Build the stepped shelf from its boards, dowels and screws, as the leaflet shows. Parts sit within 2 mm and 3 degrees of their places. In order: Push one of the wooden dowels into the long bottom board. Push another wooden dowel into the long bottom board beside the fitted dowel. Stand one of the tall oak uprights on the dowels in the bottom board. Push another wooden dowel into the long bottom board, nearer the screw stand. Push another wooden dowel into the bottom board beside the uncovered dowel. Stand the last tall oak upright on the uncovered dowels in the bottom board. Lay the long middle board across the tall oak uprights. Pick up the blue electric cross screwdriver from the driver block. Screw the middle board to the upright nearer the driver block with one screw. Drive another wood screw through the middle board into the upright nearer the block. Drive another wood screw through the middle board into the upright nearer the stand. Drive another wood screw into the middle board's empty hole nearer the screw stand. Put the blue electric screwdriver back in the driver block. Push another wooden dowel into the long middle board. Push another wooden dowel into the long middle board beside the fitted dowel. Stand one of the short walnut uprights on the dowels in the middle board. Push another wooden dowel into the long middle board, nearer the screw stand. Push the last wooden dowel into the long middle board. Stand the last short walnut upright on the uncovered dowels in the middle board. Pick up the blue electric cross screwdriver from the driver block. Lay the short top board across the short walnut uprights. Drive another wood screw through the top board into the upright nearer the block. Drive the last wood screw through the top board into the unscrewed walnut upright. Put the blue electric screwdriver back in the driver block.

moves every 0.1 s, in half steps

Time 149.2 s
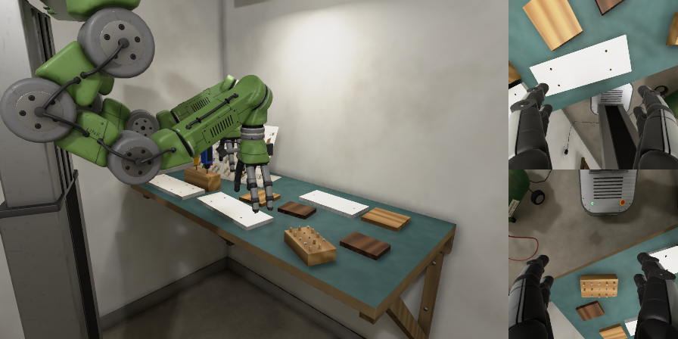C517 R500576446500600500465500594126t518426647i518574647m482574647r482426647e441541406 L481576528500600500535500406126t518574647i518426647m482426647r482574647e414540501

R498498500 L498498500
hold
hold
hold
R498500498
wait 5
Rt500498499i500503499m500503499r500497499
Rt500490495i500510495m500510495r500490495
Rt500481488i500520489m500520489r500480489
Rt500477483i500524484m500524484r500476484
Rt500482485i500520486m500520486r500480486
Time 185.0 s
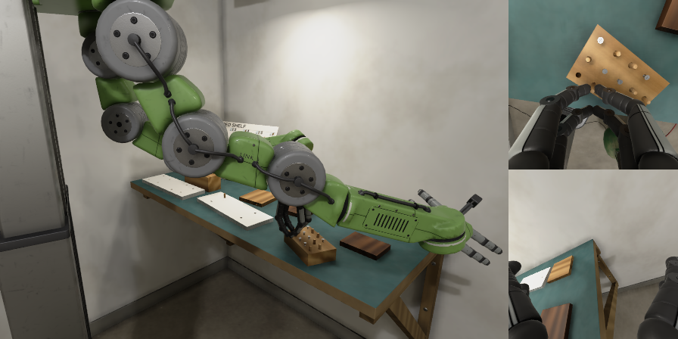C517 R626592436558532575560545434126t518399627i518602629m482602629r482398629e518542386 L530611467500600500580500441003t518508647i518489647m482494646r482506646e452553468

L496466501
L493462503
L488464512500496500500
L480474521500494502500
L468486529500492502500
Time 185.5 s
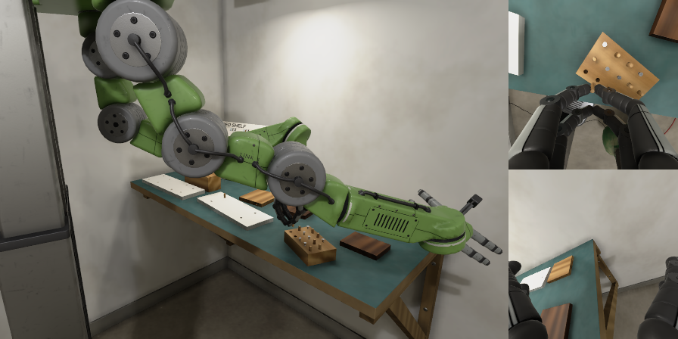C517 R626592436558532575560545434126t518399627i518602629m482602629r482398629e518542386 L528603469500600500582500442003t518508647i518489647m482494646r482506646e451551469

L461494537500490500500
L454500542500488500500
L451504546500486500500
L452506548500486500500
L458506551500488502500
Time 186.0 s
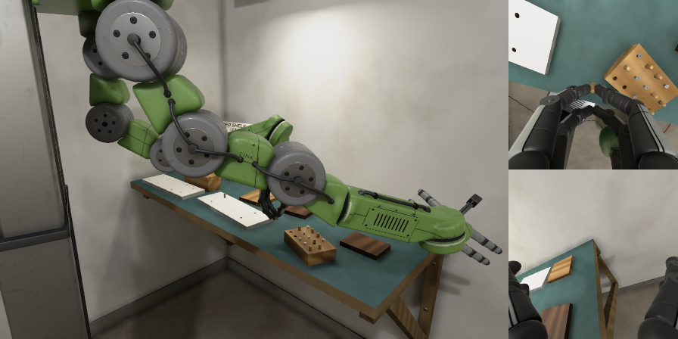C517 R626592437558532575560545434126t518399627i518602629m482602629r482398629e518542386 L517603481500600500588499452003t518508647i518489647m482494646r482506646e441554472

L465506557502488502500
L471506560502488500500
L472504562500488500500
L472504562500488500500
L470504562500486500500
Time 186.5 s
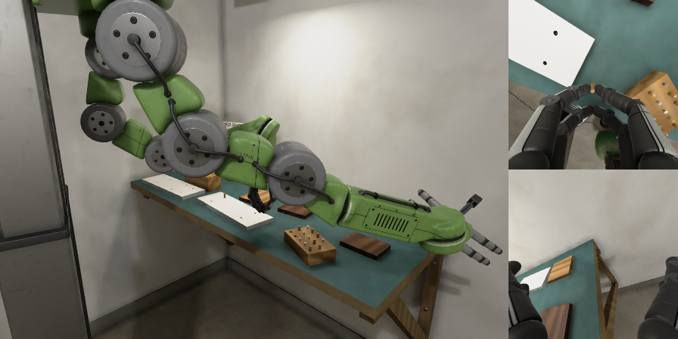C517 R626592436558532575560545434126t518399627i518602629m482602629r482398629e518542386 L509605496500600499592500462003t518508647i518489647m482494646r482506646e435556476

L470504562502486500500
L468504561502488500500
L464504561502488500500
L463504558500488500500
L463504558500486500500
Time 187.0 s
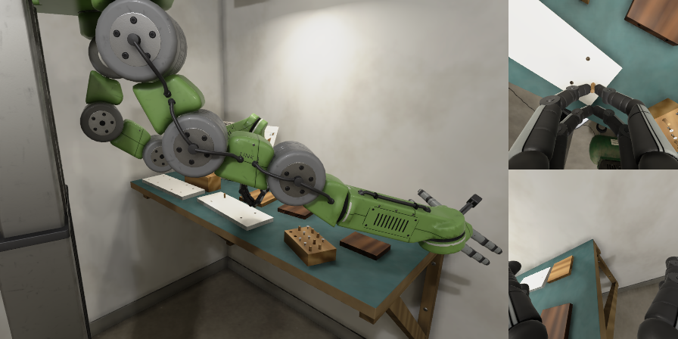C517 R626592437558532575560545434126t518399627i518602629m482602629r482398629e518542386 L501606512500600500596500473003t518508647i518489647m482494646r482506646e432556479

L461504556500486500500
L459504556502486500500
L456504553502486500500
L454504551500486500500
L452502550500486500500
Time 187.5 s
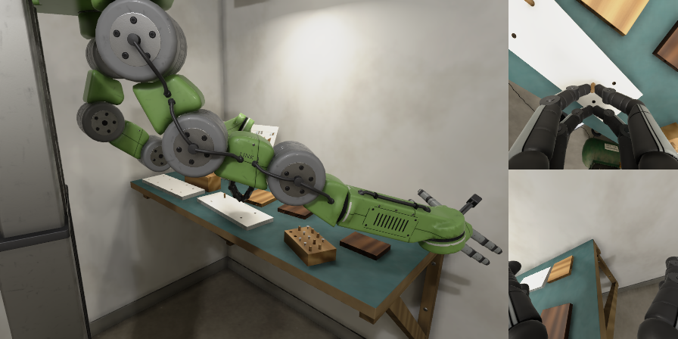C517 R626592437558532575560545434126t518399627i518602629m482602629r482398629e518542386 L490607526500600499599500486003t518508647i518489647m482494646r482506646e428557481

L452502550502486502500
L451504548502486502500
L449504545500486500500
L445502543500486500500
L444502540502486500500
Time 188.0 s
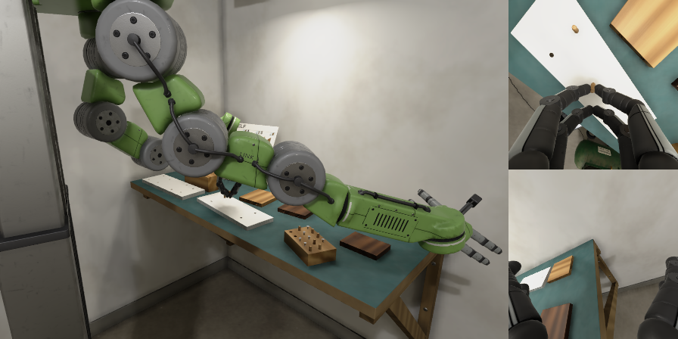C517 R626592437558532575560545434126t518399627i518602629m482602629r482398629e518542386 L477608539500600499600500499003t518508647i518489647m482494646r482506646e425557484

L442502538502484500500
L442502536500484500500
L448506531500486500500
L453510526500488502500
L464512520502490502500
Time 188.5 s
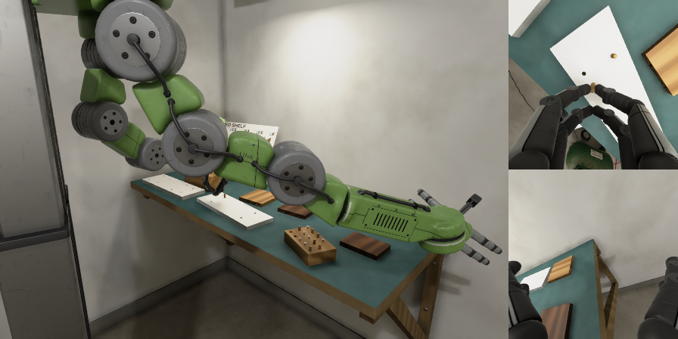C517 R626592437558532575560545434126t518399627i518602629m482602629r482398629e518542386 L463610548500600499599500512003t518508647i518489647m482494646r482506646e421558484

L473512513502494500500
L484510507
L491508502500498500500
L496506499
L498502500
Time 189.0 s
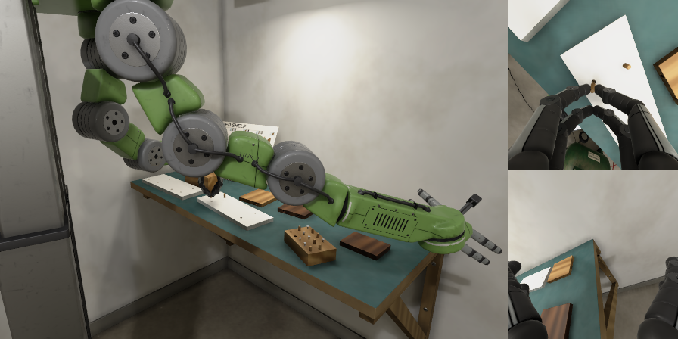C517 R626592437558532575560545434126t518399627i518602629m482602629r482398629e518542386 L459613550500600500599500515003t518508647i518489647m482494646r482506646e420559484

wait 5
L500500498
hold
hold
L498498500
hold
L498500500
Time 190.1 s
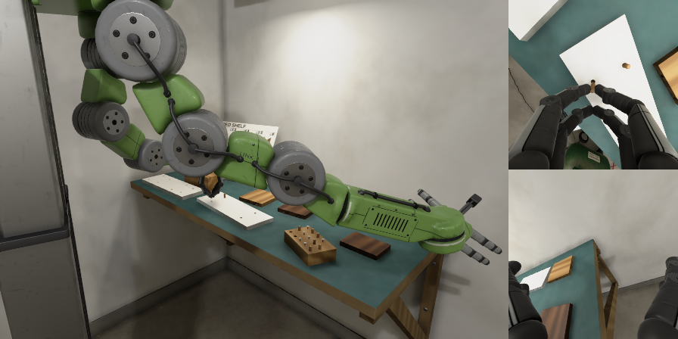C517 R626592437558532575560545434126t518399627i518602629m482602629r482398629e518542386 L460613550500600500599500515003t518508647i518489647m482494646r482506646e420559484

L498502500
L498506500
L498508500
L498510500
L498512498
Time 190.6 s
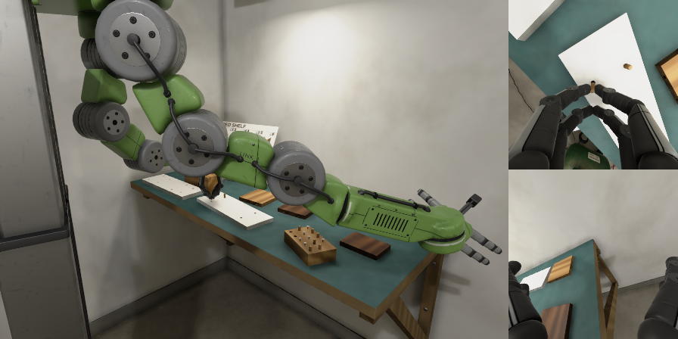C517 R626592437558532575560545434126t518399627i518602629m482602629r482398629e518542386 L460614550500600500599500515003t518508647i518489647m482494646r482506646e420559484

L496512497
L496510499
L498506500t500492497i500512495
L498504500
hold
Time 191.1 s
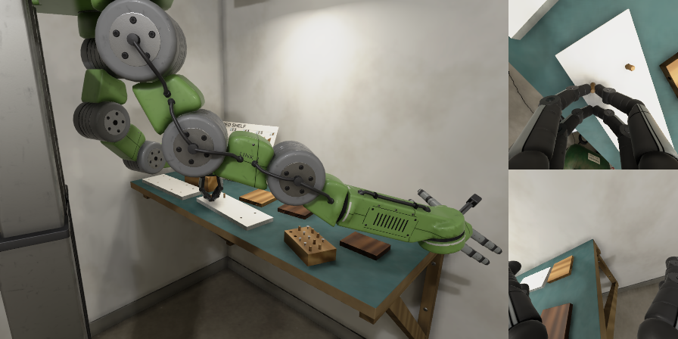C517 R626592437558532575560545434126t518399627i518602629m482602629r482398629e518542386 L459617550500600500599500515003t518508647i518489647m482494646r482506646e420560484

hold
Lt500496498i500506498m500504498r500496498
Lt500499500i500500501m500501500r500499500
Lt500501500i500499500m500499500r500501500
Lt500502500i500498500m500498500r500502500
Li500498499m500498499r500502499
Lt500502500i500497500m500497500r500503500
Lt500504499i500496499m500494500r500505500
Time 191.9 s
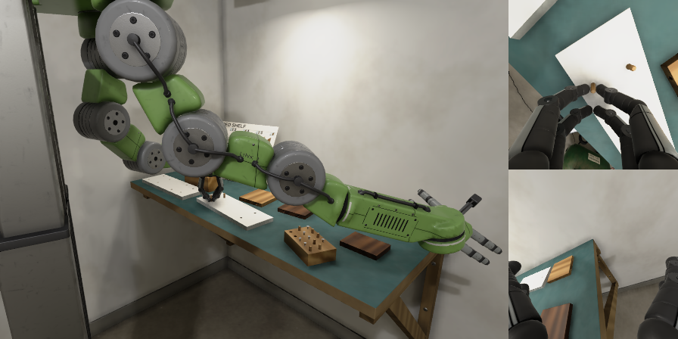C517 R626592437558532575560545434126t518399627i518602629m482602629r482398629e518542386 L459617550500600500599500515009t518511647i518487647m482492646r482509646e420560484

Li500499500r500505501
hold
hold
hold
L498496500r500501500
L498492500
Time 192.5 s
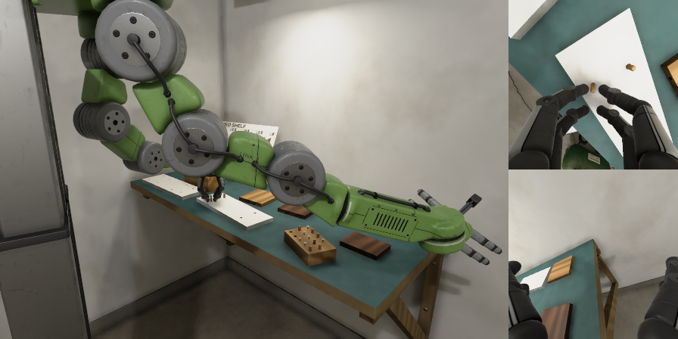C517 R626592437558532575560545434126t518399627i518602629m482602629r482398629e518542386 L459617550500600500599500515013t518515646i518485647m482486646r482514647e420560484

L498486500
L498482500t500496500i500505500m500504500r500495500
L498482500r500495500
L496486497t500496500i500505500r500495500
Lt500496500i500505500m500504500r500495500
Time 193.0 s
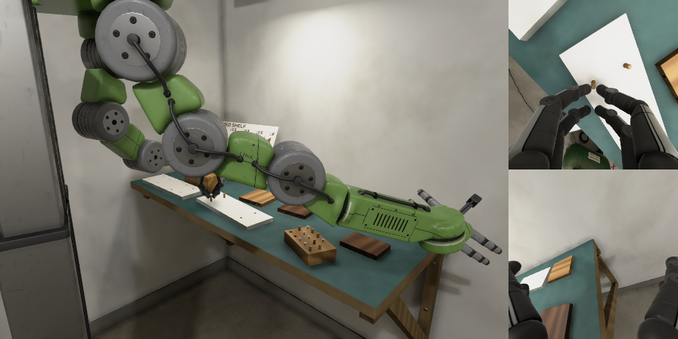C517 R626592437558532575560545434126t518399627i518602629m482602629r482398629e518542386 L459613550500600500599500515005t518511646i518490647m482490646r482510647e420559484

L498498500t500496500i500505500m500504500r500495500
Lt500496501i500505500r500495500
L498502500t500496501m500504501
L498506500t500498499i500505498m500504499r500495498
L498508498t500493496i500511495m500510496r500489495
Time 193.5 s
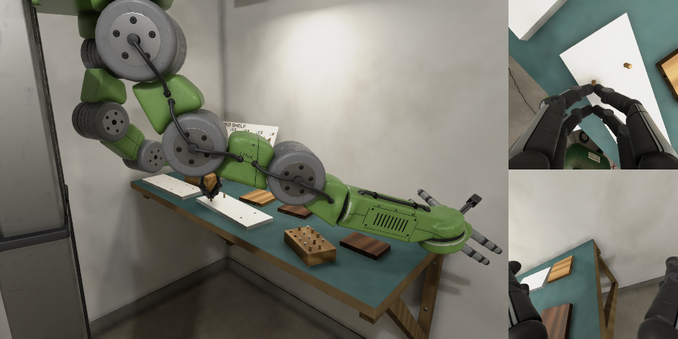C517 R626592437558532575560545434126t518399627i518602629m482602629r482398629e518542386 L459614550500600500599500515000t518507647i518493648m482493647r482506647e420559484

L498510498t500495498i500508497m500507497r500493497
L496514497t500493498i500511496m500510496r500489496
L496518497t500493497i500511495m500511495r500489495
L497520495t500494498i500511496m500510496
L497524495t500494497r500489495
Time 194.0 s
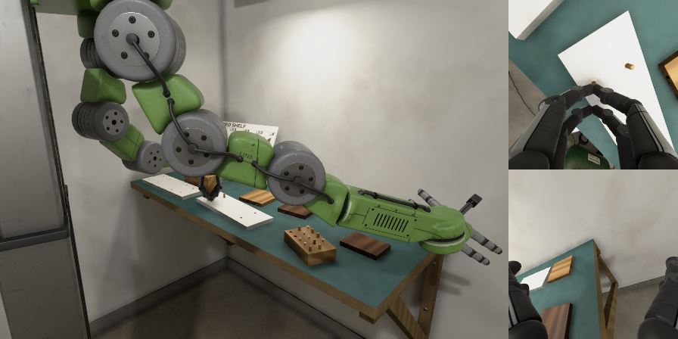C517 R626592436558532575560545434126t518399627i518602629m482602629r482398629e518542386 L459615549500600501599500515000t518505646i518495647m482493647r482505647e419560483

L495526495
L495526495
L495528493
hold
L495526493
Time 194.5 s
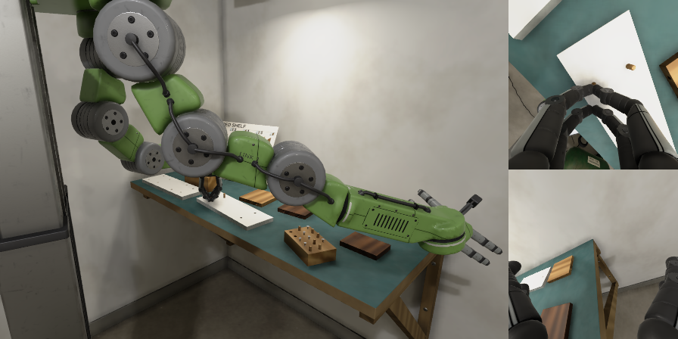C517 R625592436558532575560545434126t518399627i518602629m482602629r482398629e518542386 L459617549500600502599499515000t518504645i518495647m482493647r482505647e419561483

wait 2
L495522495
L497516495
L496510497
L498504500t500496499r500490496
L498500500t500499500i500506497m500505497r500495497
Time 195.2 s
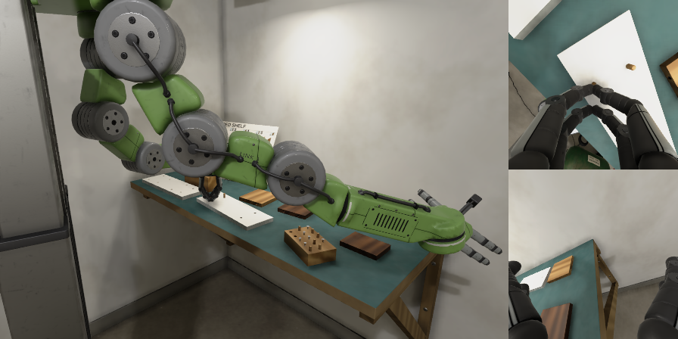C517 R626592437558532575560545434126t518399627i518602629m482602629r482398629e518542386 L459616549500600501599500516000t518504645i518495647m482493647r482505647e419560483

L500496500t500506501i500496499m500497499r500504499
L500496500t500511501i500490500m500491500r500510500
L498494500i500489500r500510500
L498492500
L503488496t500496500i500504500m500504500r500496500
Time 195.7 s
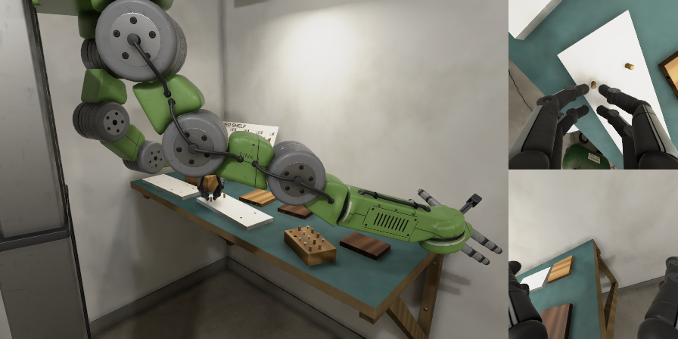C517 R626592437558532575560545434126t518399627i518602629m482602629r482398629e518542386 L459615550500600500599500515014t518515647i518485647m482485647r482514647e420560484

L516482489i500505500r500495500
L532478480t500494500
L557478466t500495500i500506500m500506500r500494500
L576478453t500495500i500505500m500505500r500495500
L589480439t500495500i500506500m500505500r500495500
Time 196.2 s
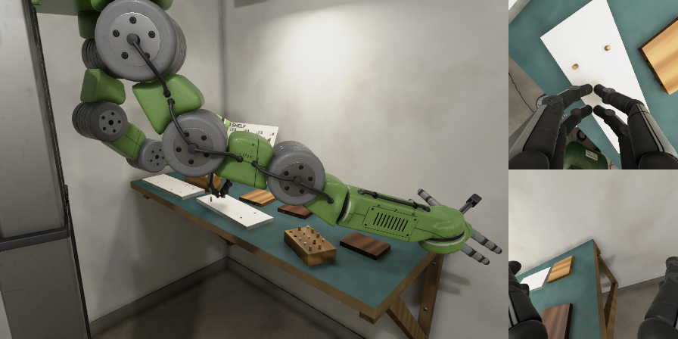C517 R626592437558532575560545434126t518399627i518602629m482602629r482398629e518542386 L471610543500600500599500515000t518507647i518492647m482493647r482507647e423558483

L592480430t500497499i500505498m500505498r500495498
L589480423t500493497i500511495m500511495r500489495
L580478417t500495498i500507497m500507497r500493497
L566476408
L549476399
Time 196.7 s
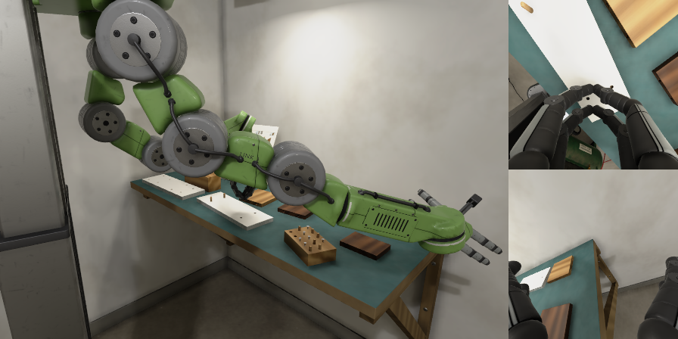C517 R626592437558532575560545434126t518399627i518602629m482602629r482398629e518542386 L493605522499600501599501515000t518506647i518493647m482494647r482506647e430557481

L526476391t500496498
L509476386i500506497
L495476383m500506497r500494497
L487476384
L481478395t500497498
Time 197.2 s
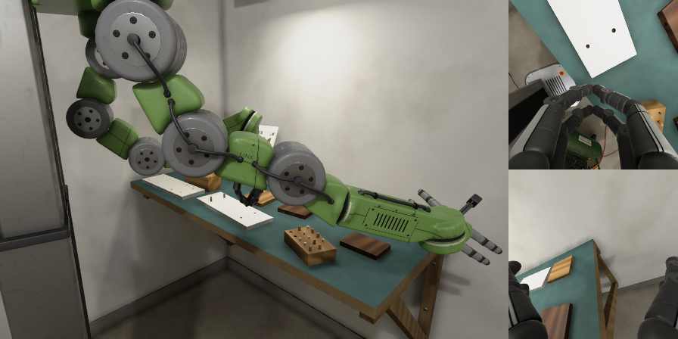C517 R626592436558532575560545434126t518399627i518602629m482602629r482398629e518542386 L496598492500600501599500515000t518505647i518493647m482494647r482506647e424557472

L480482409i500505498
L484488434m500505498r500495498e482490489
L488492457e487488494
L491496480
hold
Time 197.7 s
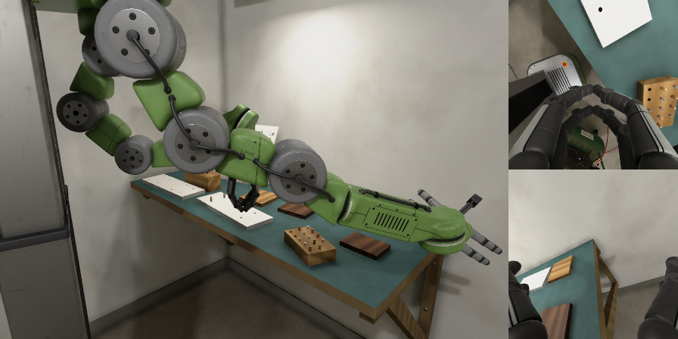C517 R626592436558532575560545434126t518399627i518602629m482602629r482398629e518541386 L493595476500600500599500515000t518506646i518493647m482494647r482506647e419555469

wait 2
Lm500504498r500496498
Li500504498
Lt500497499
hold
Lt500498498
Lm500504498r500496498
L498498502
hold
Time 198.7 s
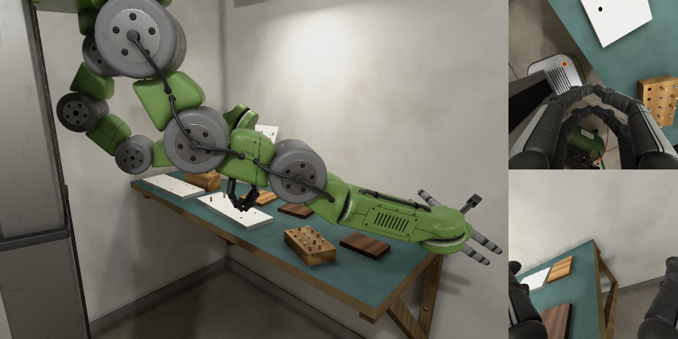C517 R626592437558532575560545434126t518399627i518602629m482602629r482398629e518541386 L493595476500600500599500515000t518507646i518494646m482494646r482506646e420555469

R498490500 L496492501t500497499
R498480500e500486500 L496482501e500482500
R496476499e502480500 L498480500e502478500
R496484501 L498488500
hold
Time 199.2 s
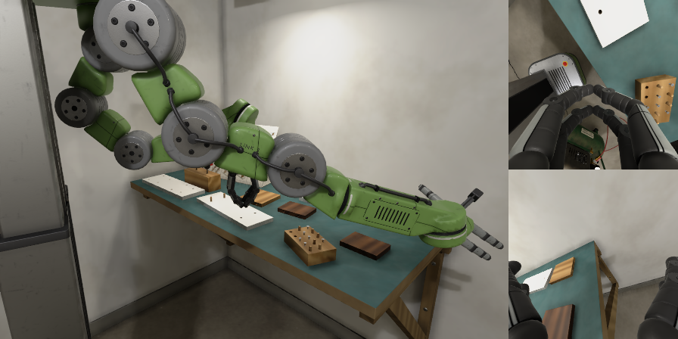C517 R625589436558532575560545434126t518399627i518602629m482602629r482398629e518539386 L493592476500600500599500515000t518506646i518494646m482494646r482506646e419552469

hold
hold
hold
hold
B501504502
Lm500503498r500497498 B502513505
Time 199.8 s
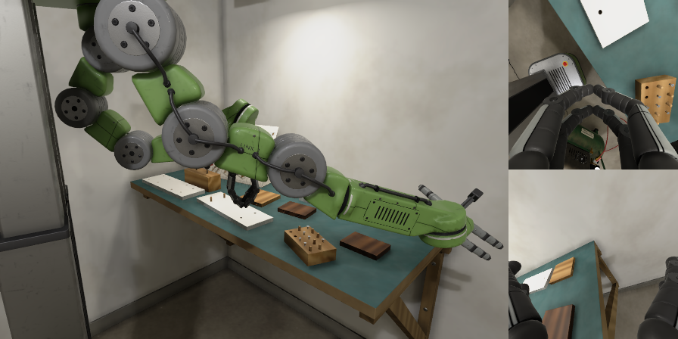C517 R626589437558532575560545434126t518399627i518602629m482602629r482398629e518539386 L493592477500600500599500515000t518506646i518494646m482494646r482506646e419552470

Li500503498 B504524509
Lt500498499 B506534513
B508543517
B509551520
L498498502 B510557522
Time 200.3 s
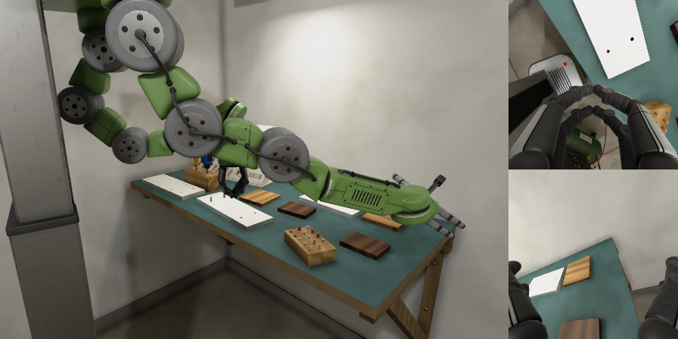C517 R618589466554532578564545438126t518399627i518602629m482602629r482398629e512539410 L483592499500600500598500521000t518506646i518493646m482493646r482506646e410552488

B511562524
B511566526
B511568526
B512568527
B512567526
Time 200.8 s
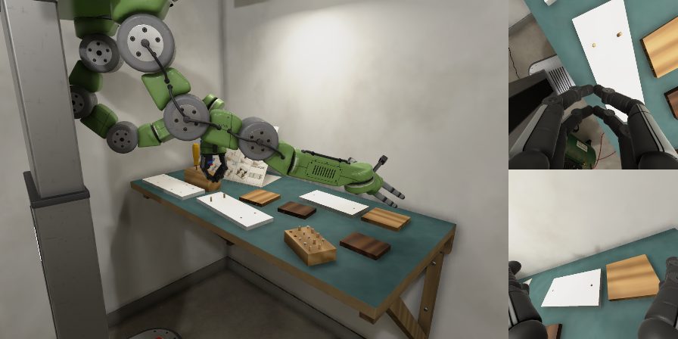C517 R599589517546532583569545444126t518399627i518602629m482602629r482398629e500539451 L462592537500600500596500530000t518506646i518493646m482493646r482506646e391552519

B511565526
B510561523
B509554521
B508546518
B507538516
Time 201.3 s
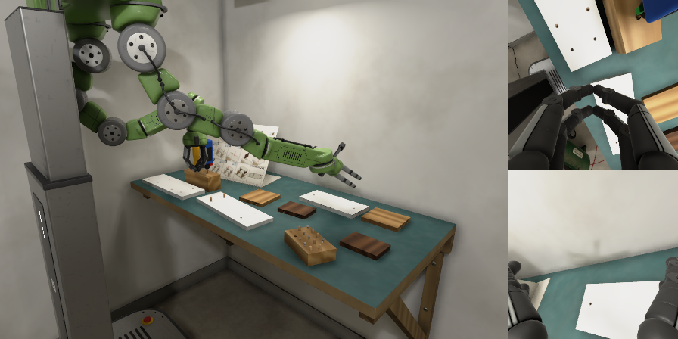C517 R579588562539532586574545449126t518399627i518602629m482602629r482398629e486539487 L441592570500600499593500537000t518506646i518493646m482493646r482506646e371552546

B505529512
B504520508
B502509503
hold
hold
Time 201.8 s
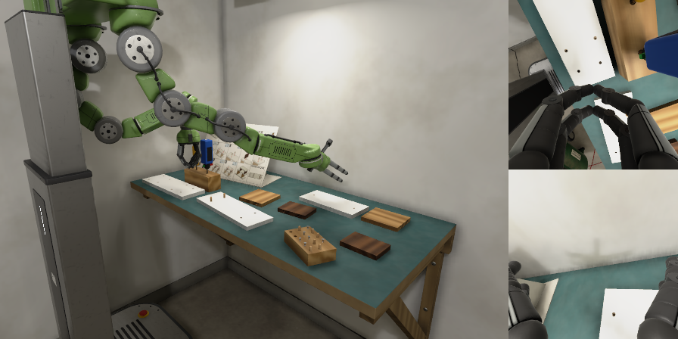C517 R572589574537532587575545451126t518399627i518602629m482602629r482398629e481539497 L434592579500600499592500540000t518506646i518493646m482493646r482506646e365552553

hold
hold
Lt500497499
hold
hold
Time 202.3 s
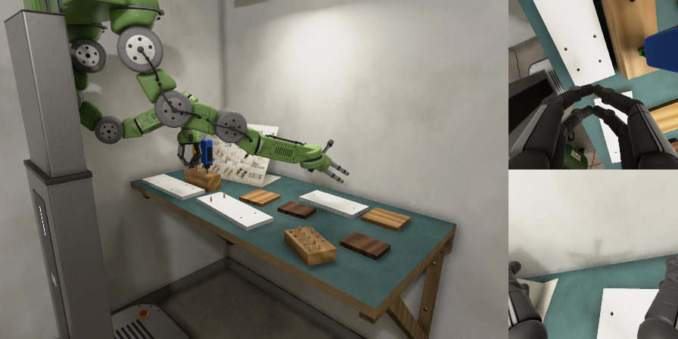C517 R573589574537532587575545451126t518399627i518602629m482602629r482398629e481539497 L434592579500600500592500540000t518506646i518493646m482493646r482506646e365552553

Li500504499
Lt500498499
hold
R492498501498500500500t500505504i500495503m500495503r500505503
R479502502491498502500t500510509i500489507m500489507r500511507e484508499
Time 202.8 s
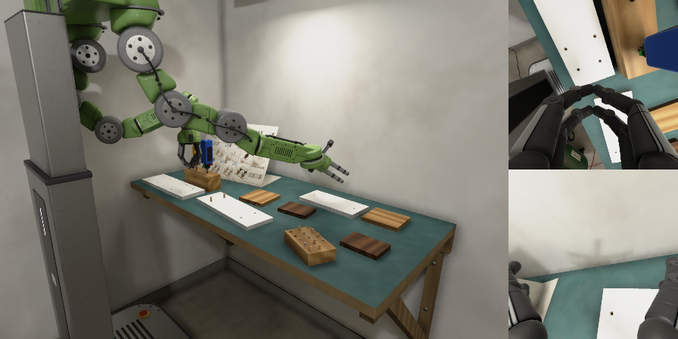C517 R572589573537532587575545451126t518400628i518601629m482601629r482399630e481539497 L435592578500600500592500540000t518506646i518493646m482493646r482506646e365552553

R461508503481496505500t500512510i500488508m500488508r500512508e467510500 Le502502500
R438512503466494508500t500512509i500488507m500488507r500512507
R418518503455494512500t500513509i500490506m500490506r500510506
R404522505446494515500i500492505m500492505r500508505
R395526507442492518500t500504502e452482520
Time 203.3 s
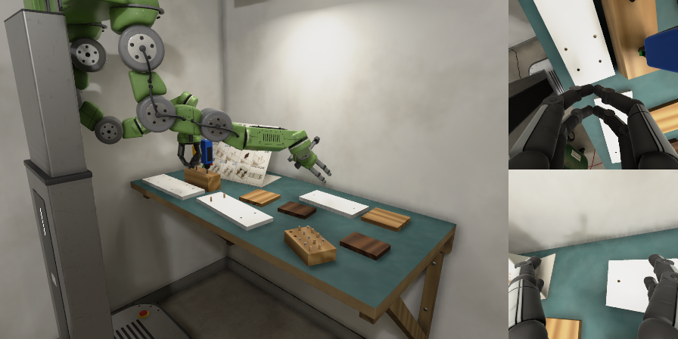C517 R556594574530561573574534442126t518419642i518585640m482585640r482415640e468537498 L434592579500600500592500540000t518506646i518493646m482493646r482506646e365552553

R395526507439490519500t500502501i500496503m500496503r500504503
R395530505439490519500t500501501i500496503m500496503r500504503e473480534
R393530507439490519500t500505502i500489504m500489504r500511504e480484543
R393532507439492521500t500499499i500499501m500499501r500501501e489488551
R399530506441492520500t500505502i500490504m500490504r500510504e497492558
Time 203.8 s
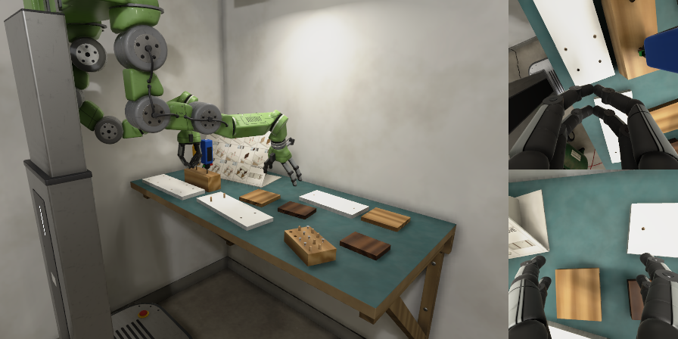C517 R528603574513594532574513434126t518423644i518576645m482576645r482424645e460534506 L434592579500600500592500540000t518506646i518493646m482493646r482506646e365552553

R408532505448492519500t500500501i500501500m500501500r500499500e501492559
R426530505458492517500t500499500i500502499m500502499r500498499e506494554
R449526503471494513500e507500542 Le502500500
R471520501484498507500
R486512499
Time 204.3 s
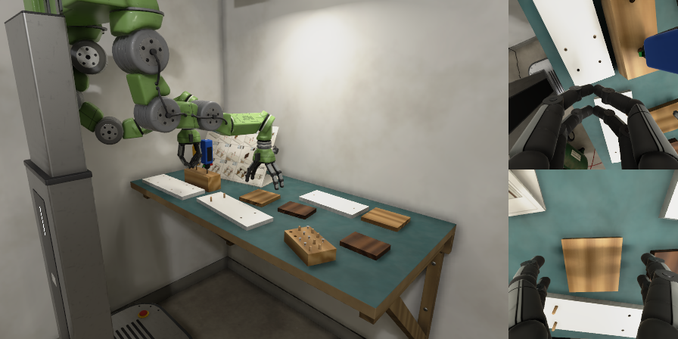C517 R512611574501600500577500436126t518421644i518578644m482578644r482422644e460534517 L434592579500600500592500540000t518506646i518493646m482493646r482506646e365552553

R494506499
hold
hold
hold
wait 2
R500498498
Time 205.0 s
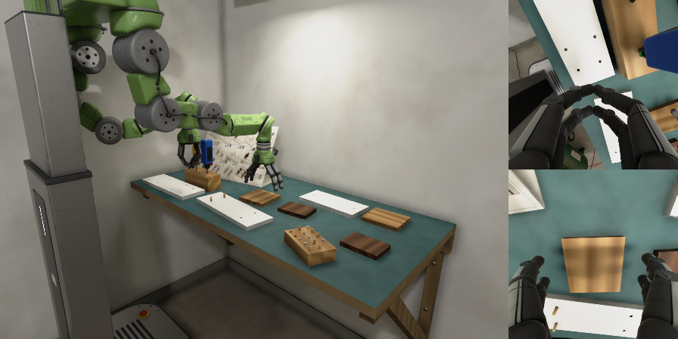C517 R511612574500600500577500436126t518421644i518579644m482579644r482421644e460534518 L434592579500600500592500540000t518506646i518493646m482493646r482506646e365552553

hold
hold
hold
R498506500
R498514500
R498522500498498500500
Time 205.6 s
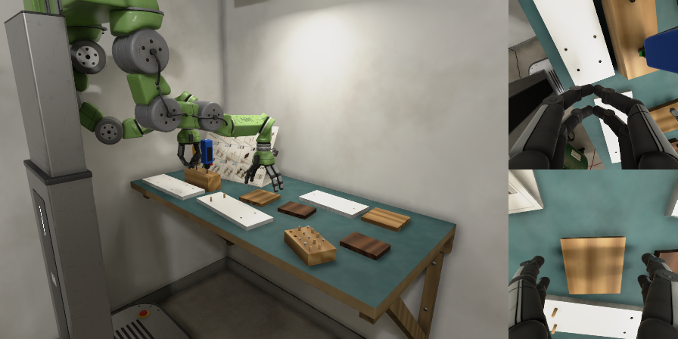C517 R511613574500600500577500436126t518421644i518579644m482579644r482421644e460534518 L434592579500600500592500540000t518506646i518493646m482493646r482506646e365552553

R498530498
R498536498
R498536498
R500528498 Lm500504499
R498520498
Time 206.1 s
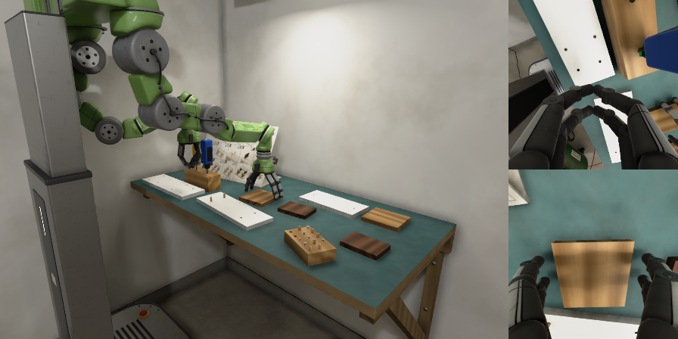C517 R511622574500600499577499437126t518421644i518579644m482579644r482421644e462537520 L434592579500600500592500540000t518506646i518493646m482493646r482506646e365552553

R498512500
R498508500
R498502500500500500500
hold
R498498498
Rt500505503i500499501m500499501r500501501
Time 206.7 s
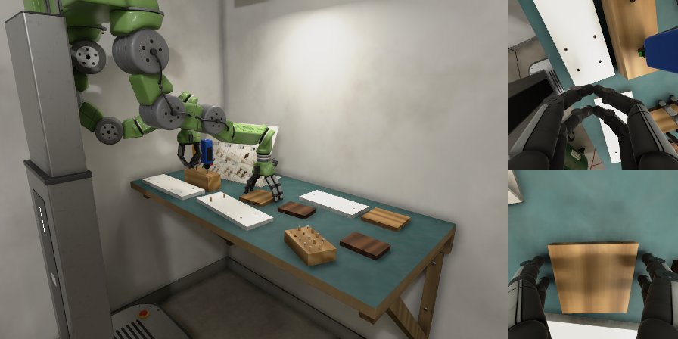C517 R511624574500600499577500437126t518421644i518579644m482579644r482421644e462537520 L434592579500600500592500540000t518506646i518493646m482494646r482507646e365552553

Rt500511503i500493503m500493503r500507503
Rt500514503i500489503m500489503r500511503
Rt500509501i500489502m500489502r500511502
Rt500503500i500490501m500490501r500510501
Rt500490498i500492500m500492500r500508500
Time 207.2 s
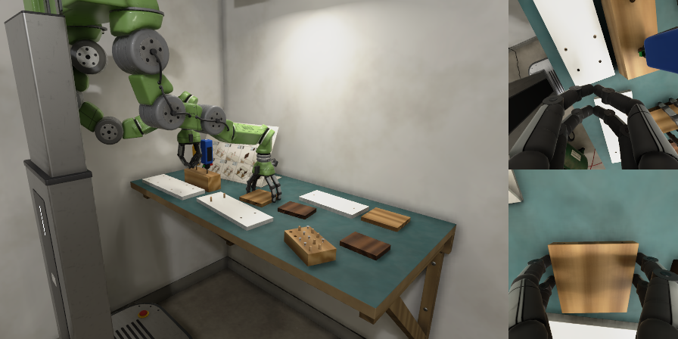C517 R511624574500600499577500437118t518433647i518567647m482567647r482433647e462537520 L434592579500600500592500540000t518506646i518493646m482494646r482507646e365552553

Rt500506503i500477504m500477504r500523504
Rt500526505i500451501m500451501r500550501
Rt500544503i500433491m500433491r500570492
Ri500434490m500434490r500571491
hold
Ri500434490m500434490
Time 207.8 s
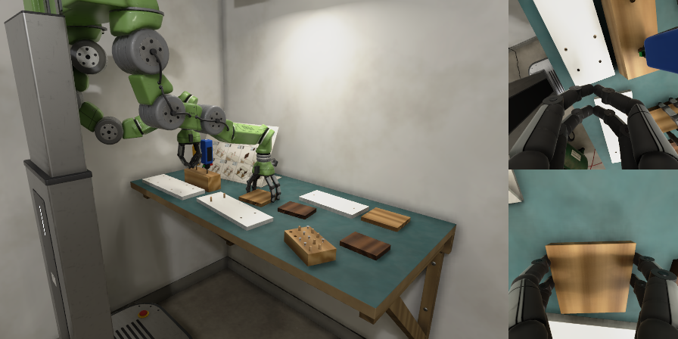C517 R511624574500600499577499437113t518433648i518562648m482562648r482433647e462537520 L434592579500600500592500540000t518506646i518493646m482494646r482507646e365552553

hold
hold
R498492498 L505494495500508500500
R498482498 L514486488500520500500
R498468500502498502500e500496500 L528474479500536500500e522470504
R494458497503496505500 L540466471500550500500
